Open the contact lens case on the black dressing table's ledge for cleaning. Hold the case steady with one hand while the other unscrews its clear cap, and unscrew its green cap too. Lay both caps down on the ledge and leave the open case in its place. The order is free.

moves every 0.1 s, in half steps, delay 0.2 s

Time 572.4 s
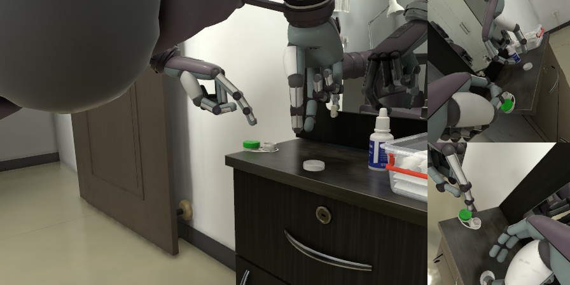C512 R533526394495599486532515594030t515520640i524564641m506564640r491533570l477532563e482494302 L501533428527596490407529522000t534411605i529384641m505469567r491471561l479469556e374514428

R499496499497492500500
hold
hold
hold
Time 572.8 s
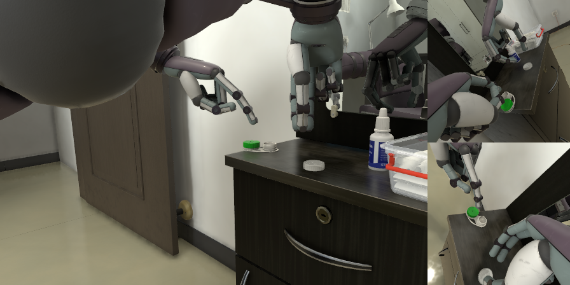C512 R533525393497598483522517596030t515520640i524564641m506564640r491533570l477532563e483494303 L501533428527596489407528522000t534411605i529383641m505469567r491471561l479469556e374514428

hold
Rt511506501i501510502m500503502
Rt542526495i502531502m500518506r500497515l500499504
Rt559551478i503569489m500561504r498517552l497503528
Rt548570458i501575475m499587486r493577566l487541555
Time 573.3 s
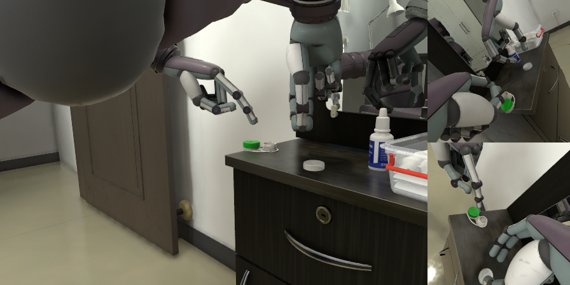C512 R533525393496598483522518596031t522522640i525570642m506566641r491532571l477532563e483494303 L501533428527596489407528522000t534411605i529383641m505469567r491471561l479469556e374514428

Rt506575448i500553475m498580471r491627525l481592537
Rt485552461i499522484m498545473r493608489l484598503
Rt488521485i500510490m499511491r499544482l494554486
Rt494503500i501503497m500492507r500506495l500513492
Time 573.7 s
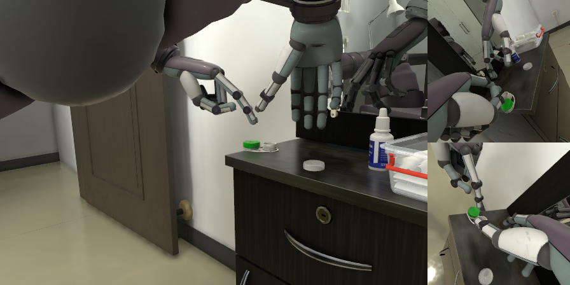C512 R533525393496598483522518596042t581593600i527647622m505652632r484604641l465571619e483494303 L501533428527596489407528522000t534411605i529383641m505469567r491471561l479469556e374514428

Rt496492511i502492507m500451525r502475516l500496504
Rt487485517i503474521m500389506r505415514l504459516
Rt478478518i502467523m501378449r508380469l515411494
Rt475481511m502420426r507408428l519411454
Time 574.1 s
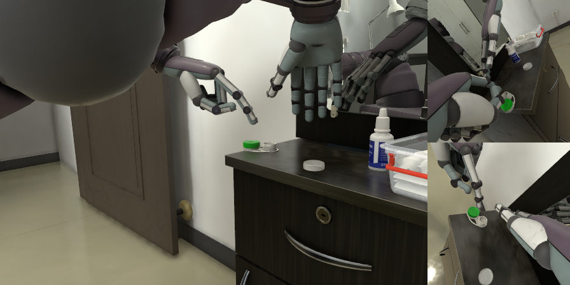C512 R533525393496598483522518596023t564614588i528653617m504651633r483648623l459626605e483494303 L501533428527596489407528522000t534411605i529383641m505469567r491471561l479469556e374514428

Rt481491503i500486507m501477444r503464430l511449439
Rt491497498l505489460
Rt499497500m500501492r500502491l502501486
Rt501497501i500499500l501501495
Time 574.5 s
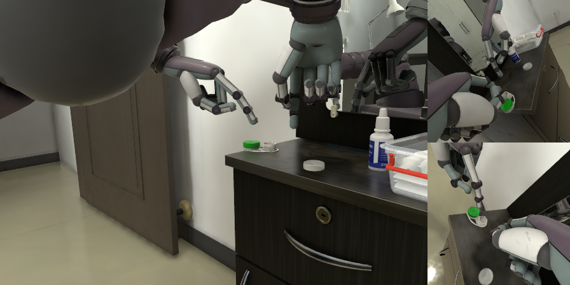C512 R533525393496598483522518596000t535592605i529619640m506530574r491529566l477529565e483494303 L501533428527596489407528522000t534411605i529383641m505469567r491471561l479469556e374514428

Rm500501496 Lt500505507i498500500
Lt498527525i494502500m501499503r500499501l500500501
Rt499499500 Lt491569538i490505500m501499506r500499504l500500502
Lt485591528i489507500m501497510r500498507l499500504
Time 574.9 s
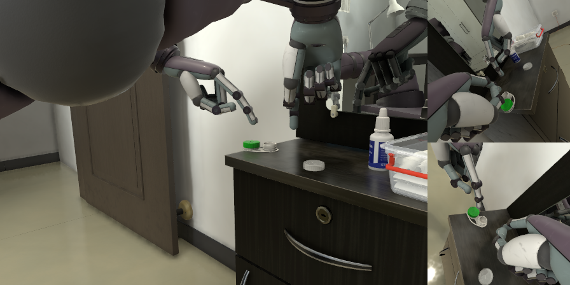C512 R533525393496598483522518596000t535589605i529617640m506531568r491530562l479530557e483494303 L501533428527596489407528522000t534414609i528383641m505469567r491471561l479469556e374514428

Lt484581508i492505500m500498509r500498507l499500505
Lt489552493m500498506r500498505l499499505
Lt494524493m500499503
hold
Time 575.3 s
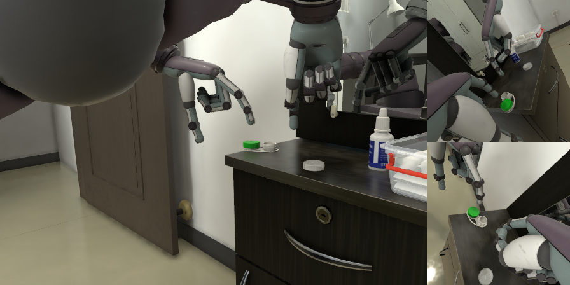C512 R533525393496598483522518596000t534588605i529618640m506531567r491530562l479530557e483494303 L501533428527596489407528522066t519509642i516390641m506466578r491469568l478469561e374514428

Lt499503499
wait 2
L498496487507502498500t500496502i500505500
L500494476514506499500t500489503i500512500
L501490460524508497500i500511500
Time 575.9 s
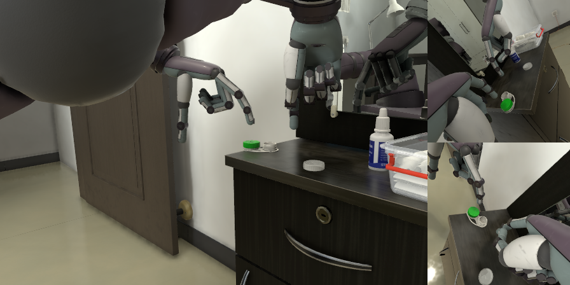C512 R533525393496598483522518596000t534588605i529618640m506531567r491530562l479530557e483494303 L501533428527596489407528522082t515525637i515391641m506465580r491468570l478468563e374514428

L503488452530512497500t500486501i500511500
L503490449534512496500t500489500i500511500
L503490449535512494500t500491499i500511500
L503492449535514494500t500492500i500511500
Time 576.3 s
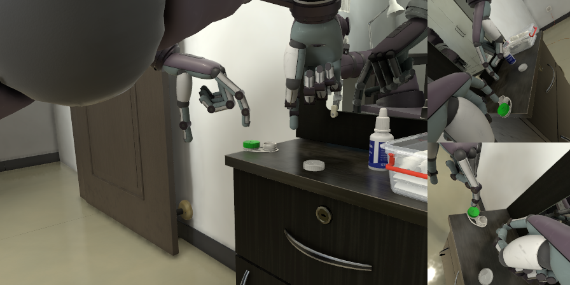C512 R533525393496598483522518596000t534588605i529618640m506531567r491530562l479530557e483494303 L502532423528596500408526530060t515510640i515405641m506465580r491468570l478468563e374513428

L503492452535514491500t500489500i500512500e503498497
L503494455535514491500t500488500i500512500e505506494
L504496457533514490500t500490500i500505500e504506496
L504498460535514488500t500493500i500505500
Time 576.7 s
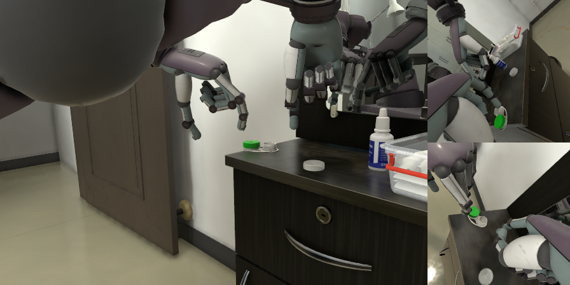C512 R533525393496598483522518596000t534588605i529618640m506531567r491530562l479530557e483494303 L502530417531594515411523540043t515500640i515418641m506465580r491468570l478468563e375512428

R497496500 L505498462533516487500t500503500i500504499l500500499
R490498505 L504500466533516487500t500503500i500503500l500501500
R481498512500502500500 L504502469532516486500t500501500l500501500
R471500520501504499500e501508501 L504502471533516484500t500496499l500500501
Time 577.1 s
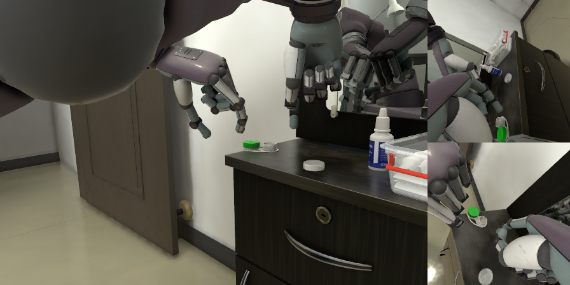C512 R533525393496598483522518596000t534588605i529618640m506531567r491530562l479530557e483493303 L504530411538587530416519551029t515490640i515427641m506465580r491468570l478468563e375513428

R466502526501506499500 L504504474532516483500i500504499l500499500
R464504524503506500500 L506506478532516483500t500491499i500511497m500500497r500499497l500499498
R466506523501506501500 L506506481530518482500t500499500i500503499m500499500r501500500l500500499e494526503
R470510521500506500500 L506508481532518480500i500496501m500500501r500500501
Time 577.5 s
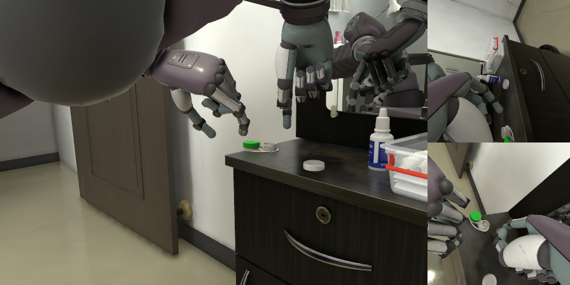C512 R529526396496599483525517595000t534588605i529618640m506531567r491530562l479530557e483494303 L506530406549576542423515562027t515489639i515430640m506465580r491468570l478468563e374514429

R474512517501506499500 L508508485530518479500l500500501
R479514514501506499500 L508508488530518479500
R485514508503506500500 L508510494529518477500
R489514506 L508512497529518477500
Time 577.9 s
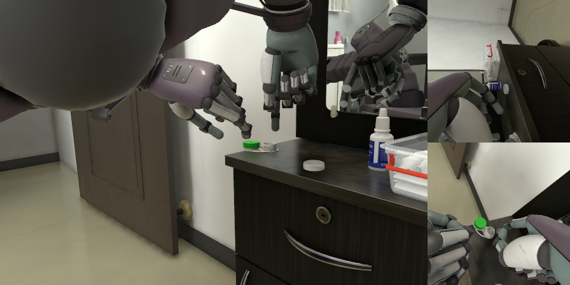C512 R525527399496599484527517595000t534588605i529618640m506531567r491530562l479530557e483494303 L508531404560564548430512571026t515488639i515429640m506465580r491468570l478468562e373518429

R492512503500504500500 L510514498527520476500
L510514501526520475500
L510514504526520475500
L509514505524520473500
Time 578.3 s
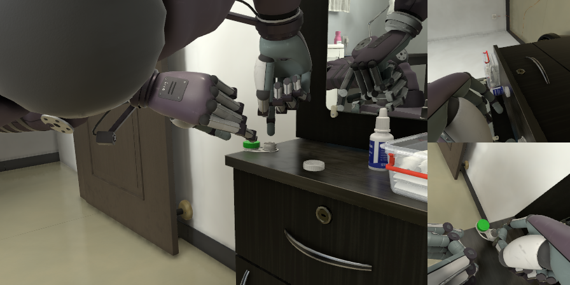C512 R523530401495599485530516594000t534588605i529618640m506531567r491530562l479530557e483495302 L510532403573546550440507580027t515488639i515428641m506465580r491468570l478468562e370524430

L509516508523518475500
L508514510519516476500
L506512508515512481500e492548490
L503506506e494534492
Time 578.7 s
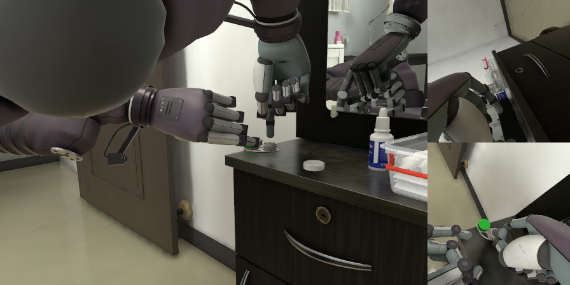C512 R523530401495599484531516594000t534588605i529618640m506531567r491530562l479530557e483495302 L513534404584528547450504587027t515488639i515428641m506465580r491468570l478468562e368532430

L502502504505504494500e497520494
hold
hold
hold
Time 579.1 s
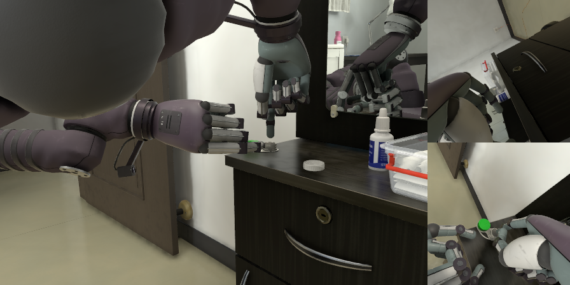C512 R523530401495599484531516594000t534588605i529618640m506531567r491530562l479530557e483495302 L514535405587520544454502589027t515489639i515428641m506465580r491468570l478468562e367536429

hold
R499502499
R499508499
R499516499
R499520499
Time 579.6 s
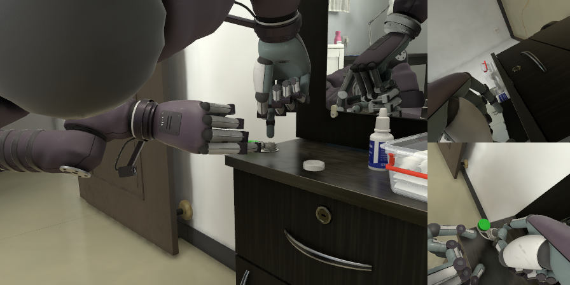C512 R523530401495599484531516594000t534588605i529618640m506531567r491530562l479530557e483495302 L514535405587520544454502589027t515489639i515428641m506465580r491468570l478468562e367536429

R499522499
R499522499
R499518499e503516500
R499514499497500500500
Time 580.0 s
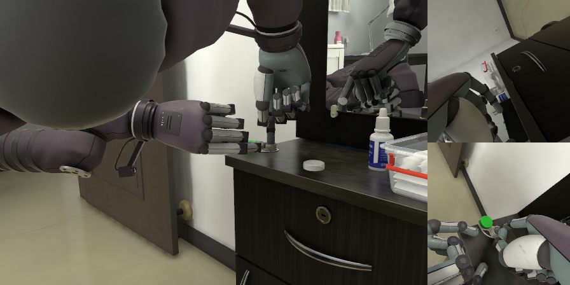C512 R523534401495599484531516594000t534588605i529618640m506531567r491530562l479530557e483497301 L514535405587520544454502589027t515489639i515428641m506465580r491468570l478468562e367536429

R499510499
R497510497494500500500
R497512497
hold
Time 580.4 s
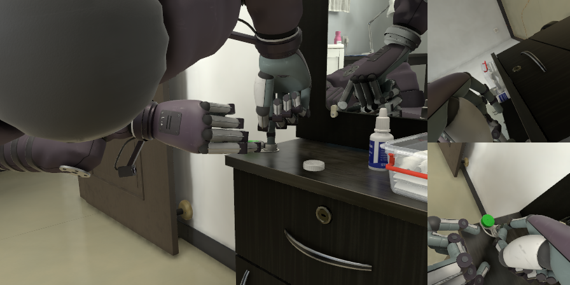C512 R523536401496599485531516594000t534588605i530619639m506531567r491530562l479530557e483498301 L514535405587520544454502589027t515489639i515428641m506465580r491468570l478468562e367536429

Ri500496502
Ri499495502
hold
Ri499494502
R501508496493498502500i499494503
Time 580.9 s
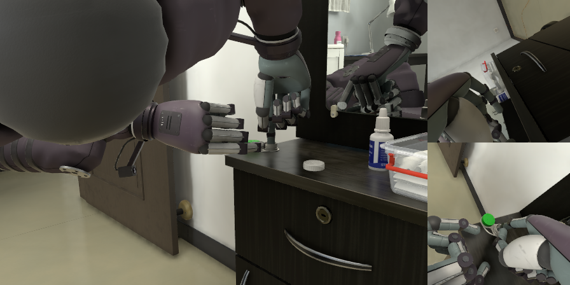C512 R523536401496599485531515594000t534588605i530620639m506531567r491530562l479530557e483498301 L514535405587520544454502589027t515489639i515428641m506465580r491468570l478468562e367536429

R507508493493492502500i499493503
R515508489493484502500
R522510485493476502500
R528510485493470502500i498492503
R529510486493466502500
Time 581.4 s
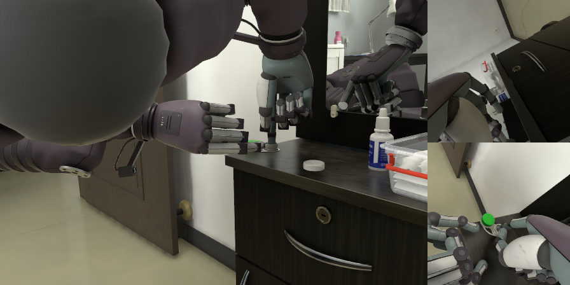C512 R525536400497599485526515595000t534588605i530620640m506531567r491530562l479530557e483498301 L514535405587520544454502589027t515489639i515428641m506465580r491468570l478468562e367536429

R530510484493466502500i498492503e505512537
R529510486492466500500i498492503e502512537
R531510487493466499500
R531510487493466499500i499492502
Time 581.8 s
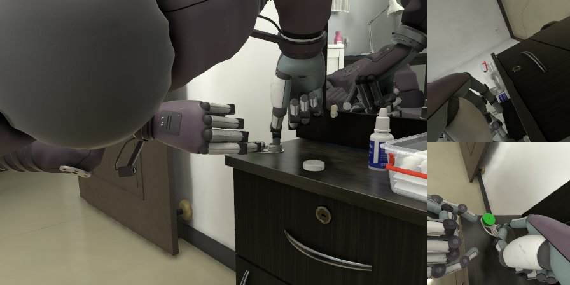C512 R530536398499599485506515599000t534588605i530619640m506531567r491530562l479530557e484500305 L514535405587520544454502589027t515489639i515428641m506465580r491468570l478468562e367536429

R531510490493466499500
R529510489492466500500i499492502
R528510490492468500500
R528510490493470499500
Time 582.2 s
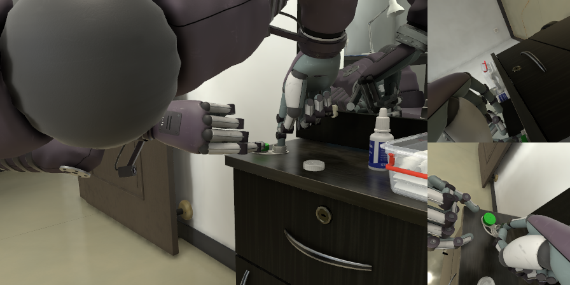C512 R535536397502599485490515598000t534588605i530617640m506531567r491530562l479530557e484501309 L514535405587520544454502589027t515489639i515428641m506465580r491468570l478468562e367536429

R525510493491472498500
R521508495491476498500
R515508495491482498500
hold
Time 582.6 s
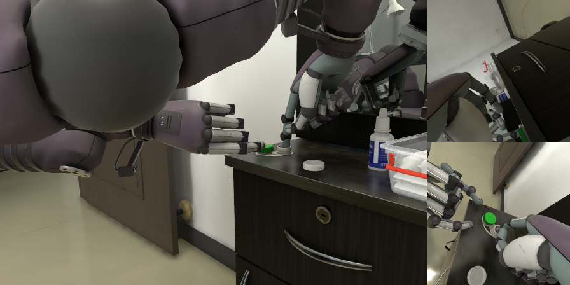C512 R540536397504599485472515595000t534588605i530617640m506531567r491530562l479530557e483499319 L514535405587520544454502589027t515489639i515428641m506465580r491468570l478468562e367536429

Ri498493503
Ri498493503
Ri498493503
Ri498494502
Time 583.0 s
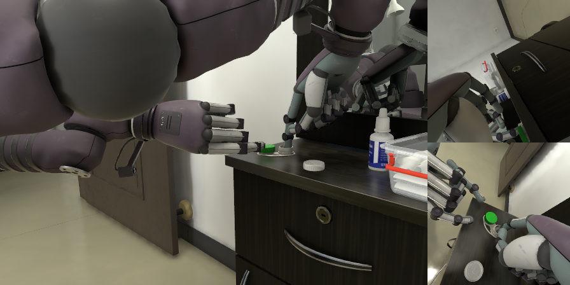C512 R541536396505599485468515593000t534588605i530617640m506531567r491530562l479530557e483499322 L514535405587520544454502589027t515489639i515428641m506465580r491468570l478468562e367536429

hold
L500500506500506500500
L502500513500514500500
L505504521500524500500e494444524
Ri499495502 L507506525500530500500e493418529
L508506526500534500500e501394523
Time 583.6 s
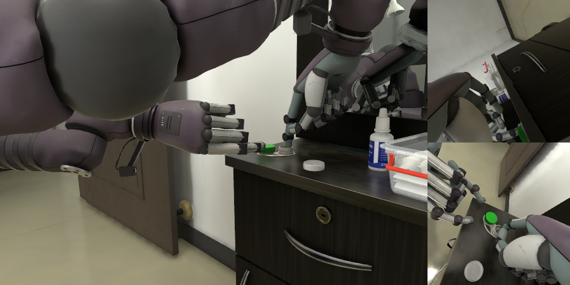C512 R541536396505599485467515593000t534588605i529617640m506531567r491530562l479530557e483499322 L514535405589520542457502590027t515488639i515428641m506465580r491468570l478468562e367534430

L509506529500534500500e512368514
L510506531500534500500
L511502529499534499500t500499500
L514500529499532499500t500494500i500505499m500500499r500500499
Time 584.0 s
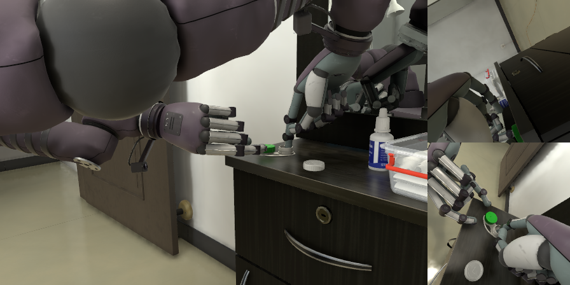C512 R541536396505599485467516593000t534588605i530617640m506531567r491530562l479530557e483498322 L516537409595520523476502597027t515489639i515428641m506465580r491468570l478468562e367515434

L514500523500530500500t500496500i500504500m500499500r501500500
L513502515501522501500t500494500i500505499m500500499r500500499l500500499
L515504508t500501500i500499500m500500501r500500501l500501500
Ri498495502 L513504504t500495500i500505499m500500499r500500499l500500499
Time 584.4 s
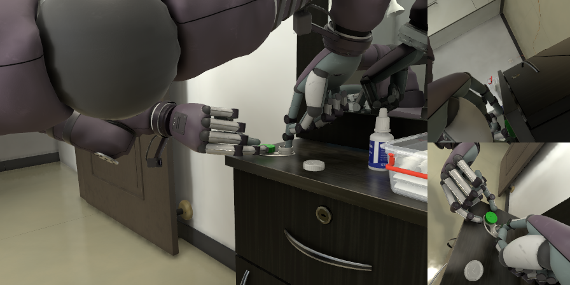C512 R541536396505599485467516593000t534588605i530617640m506531567r491530562l479530557e483498322 L519538412598519507493502600021t515484639i515432640m506465580r491468570l478468562e374504428

L511504502t500502500i500499501m500500501r500500501l500500501
hold
Ri499496501 L503500500
hold
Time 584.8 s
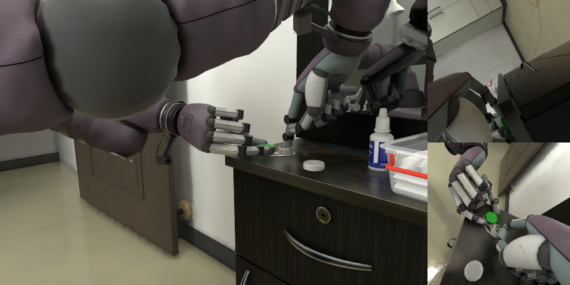C512 R541536396505599485467515593000t534588605i529617641m506531567r491530562l479530557e483498322 L521539413598520503496502600018t515483639i515434640m506465580r491468570l478468562e378505425

Lm500500499
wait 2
Lt500495500i500505500
R500510497
Ri498496502 Li500505500
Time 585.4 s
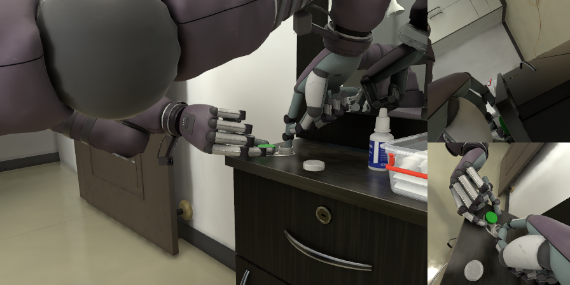C512 R541536396505599485468516593000t534588605i530617640m506531567r491530562l479530557e483498322 L521539413598520503496502600020t515484639i515433641m506465580r491468571l478468563e378505425

Lt500496500i500505500
Li500505500
Lt500495499i500506498r500500499
Lt501481495i502520491m500500497r500500497l500500497
Lt503467489i504532483m500500496r500500496
Lt503463487i505536481m500500496r500500496l500500497
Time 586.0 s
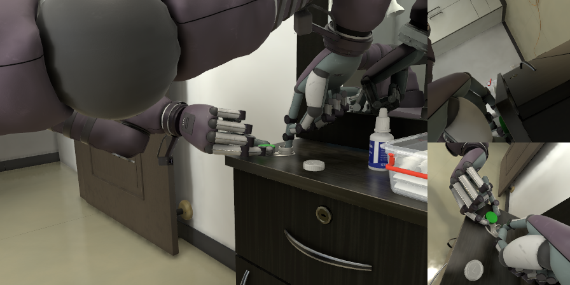C512 R541536396505599485467515593000t534588605i530618640m506531567r491530562l479530557e483498322 L521539413598520503496502600013t515479639i515439641m506465579r491468570l478468563e378505425

R500512497 Lt504463487i505536481m500500496r500500496l500499497
Lm500500496r500499496l500499497
Ri498495501 Lt503464487m500500496l500499497
R500514497 Lm500500496r500499497l500499497
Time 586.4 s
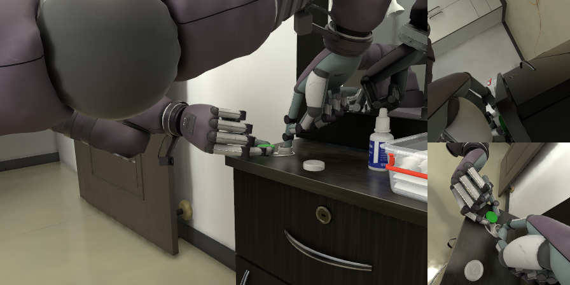C512 R541536396505599485467515593000t534588605i530618640m506531567r491530562l479530557e483498322 L522539413598520503496502600010t516477639i515440640m507465574r491467565l478468558e378505424

Lm500500496r500499497l500499497
hold
Ri497494502 Lm500499497r500499497l500499497
hold
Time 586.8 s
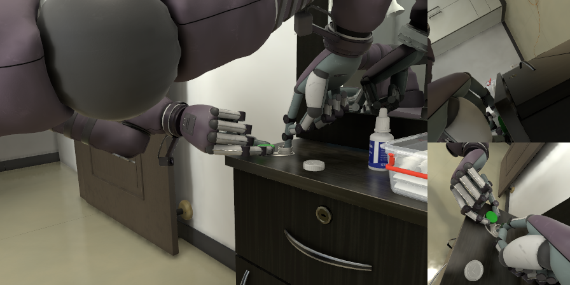C512 R541536396504599486467515593000t534588605i530618640m506531567r491530562l479530557e483499322 L522539413598520504496501600010t515477639i514440640m507465569r491466561l478466555e378505424

Ri497493503
Lm500498499r500498499l499499499
hold
R500512497i497494502
hold
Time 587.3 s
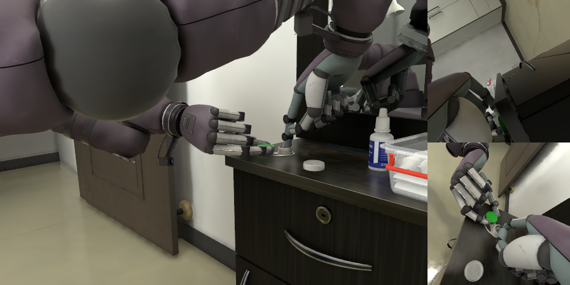C512 R541536396504599486467515593000t534588605i530617640m506531567r491530562l479530557e483499322 L522539413598520504496501600011t515477639i514440640m507463566r491464558l477465552e378505424

hold
R500514494 L496496502499498499500t504455481i507543475
Ri498495503 L496496504499494499500t505454479i508544473
R500516492490500496500 L496496507499492499500t505452478i508547471
R500516492488500495500 L496496510500490500500i508548470
R500518492 L495498512500490500500t504457481i508551469
R500518492488500495500i498491503 L496496510500490500500t504461483i509555467
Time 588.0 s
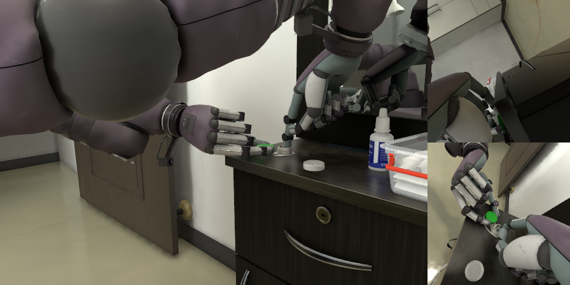C512 R541536396504599486467515593000t534588605i529620640m506531567r491530562l479530557e483499321 L522539414598520506493502600008t516472638i514436640m507462566r491463558l477465552e377505426

Ri499490503
Ri499489503 Lt503464483i509558465
Ri499488504
Ri499487504
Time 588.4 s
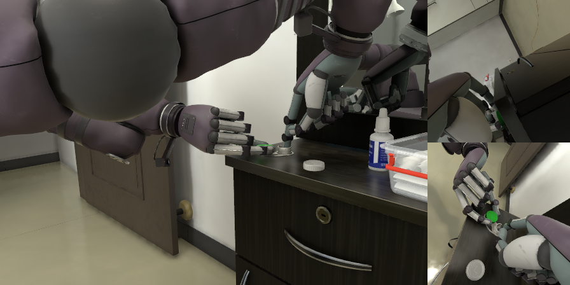C512 R541536396505599485467515593000t534588605i529622639m506531567r491530562l479530557e483499321 L521539415597520510489502599006t516468637i514431640m507462566r491463558l477465552e376505427

Ri499486505
Ri499485505
R501518493 L497498506t504460479i510563460
R502518489487500494500i500484505 L496498507500496500500t504458477i510564458
R504520487i500483506 L496498510
R503520484i499482506e503508506 L495498512500494500500
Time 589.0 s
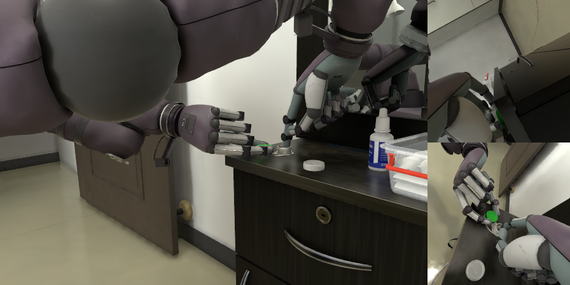C512 R541536396504599486467515593000t534588605i529622638m506531567r491530562l479530557e483499321 L521539416597520511488502599005t515466637i514430640m507462566r491463558l477465552e376505427

R505522483486500495500i498482506e499512504 L495498512500494500500
R505524483484500494500i497480506 L494498513500492500500t504464480
R505524483 L495498512
R503524484i497478507
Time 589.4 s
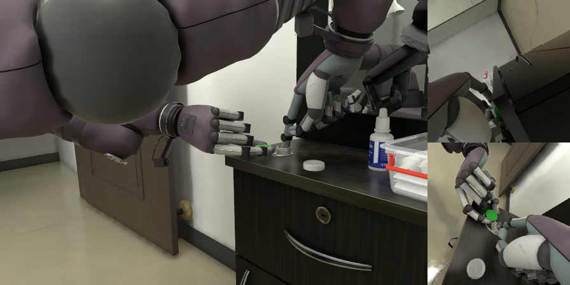C512 R541536395505599485467515593000t534588605i531623638m506531567r491530562l479530557e483499321 L521539417597520513486502599002t515460635i514424639m507462566r491463558l477465552e375506428

Ri497477507
Ri496476507
Ri496475508
Ri496474508
Ri496473508
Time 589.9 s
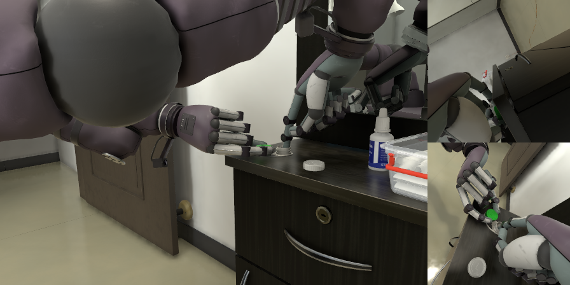C512 R541536395505599485466515593000t534588605i530623638m506531567r491530562l479530557e483500320 L521540417597520515485502599001t515458635i514422638m507462566r491463558l477465552e374506429

Ri496471508 Lt505469481i511573458
Ri496470508
Ri496469508
R505524486484502494500i496469508
Ri496468508
Ri495468508 L495496512500496500500
R506524481i495467508 L494496513500492500500
R508524480i495466508 L494498516500490500500
R509526478483502492500i495465508 L492498517500488500500
R509526478 L491498519500488500500t504470483
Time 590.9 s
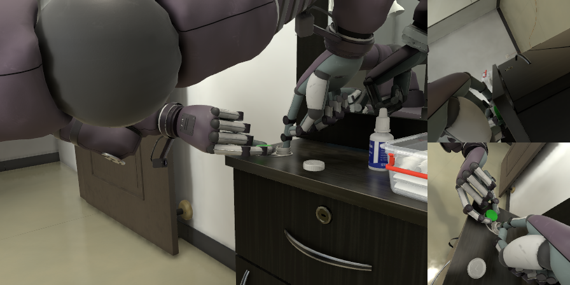C512 R541536395504599486467515593000t534588605i531622638m506531567r491530562l479530557e483500320 L521540417597520516483502599001t515458635i514421638m507462566r491463558l477465552e373506429

R509526476 L492500520500486500500
Ri494465508 L492500520
hold
hold
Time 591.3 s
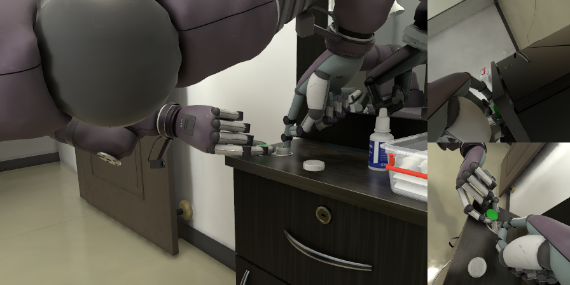C512 R541536394505599486467515593000t534588605i531623638m506531567r491530562l479530557e483500320 L521540418596520521478502598000t514455634i514418638m507462566r491463558l477465552e372509431

Lt504474484i511577459
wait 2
R510526477 L491498519501494501500t504475485
R512528475481502491500 L490500520501492501500
R513528474 L490500523
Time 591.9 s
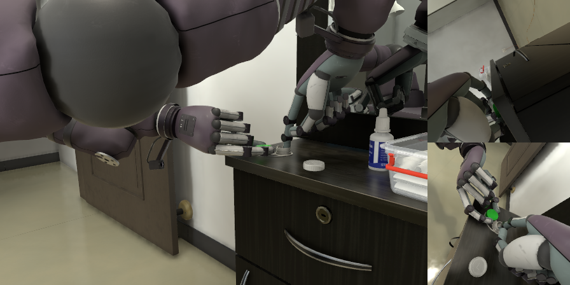C512 R541536394505599486467515593000t534588605i530624637m506531567r491530562l479530557e483500320 L521540418595520522477502597000t514454634i514417637m507462566r491463558l477465552e372509431

R514528472481504491500i494464509 L488500525500492500500
R516530474i494461509 L490500523500492500500
R514530475480504492500i494464509 L491502522
Ri494463508 L492500517500494500500
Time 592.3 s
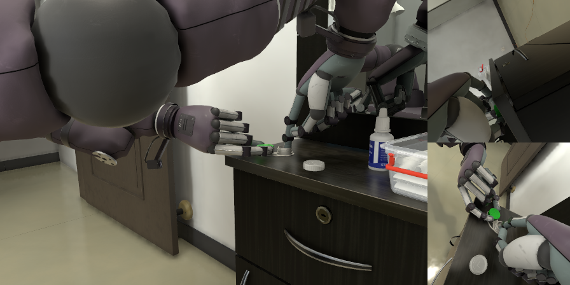C512 R542536393505599485467516593000t534588605i531624637m506531567r491530562l479530557e483500319 L520540419595520524475502597000t514454634i514416637m507462566r491463558l477465552e371510432

Ri496469505 Lt505481488i508551471
Ri497474503 Lt500527510i499497505m500501503r500502503l501501503
Ri498479503 L500500500t500516510i499496505m500503514r500505513l501504511
R505540486i499488502 Li499499503r500504512
